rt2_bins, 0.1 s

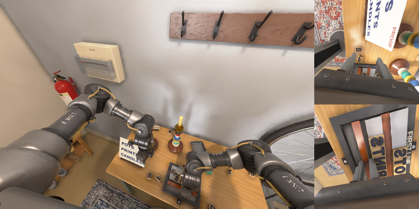R 320 -110 28, 0 0 -100, 98 -18 0, 16. L 395 130 169, 1 0 -100, 95 -31 1, 60. Base. Camera 133 16 828, 75 15 -65, 19 -98 0

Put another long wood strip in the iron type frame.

0 127 128 126 128 128 128 255 128 128 128 128 128 128 116 128 128 128
